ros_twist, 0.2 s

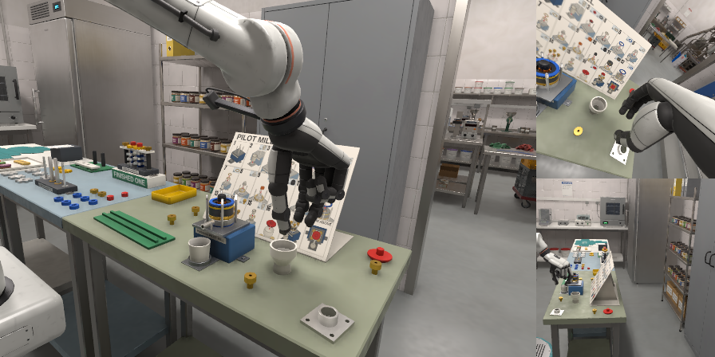R 467 -379 165, 1 1 -100, 99 -10 1, 38, tips 21 37 176, 33 96 178, 9 97 178, -14 57 94, -30 56 84. Base. Camera 3 -631 371, 80 55 -25, 57 -82 5

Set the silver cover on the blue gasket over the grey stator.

twist: {linear: {x: -0.045, y: -0.196, z: -0.089}, angular: {x: -0.01, y: 0.00, z: -0.11}}
gripper: {position: 0.038}
thumb: {thumb_x: 0.000, thumb_y: 0.000, thumb_z: 0.000}
index: {index_x: 0.000, index_y: 0.000, index_z: 0.000}
middle: {middle_x: 0.000, middle_y: 0.000, middle_z: 0.000}
ring: {ring_x: 0.000, ring_y: 0.000, ring_z: 0.000}
little: {little_x: 0.000, little_y: 0.000, little_z: 0.000}
cmd_vel: {linear: {x: 0.000, y: 0.000}, angular: {z: 0.00}}
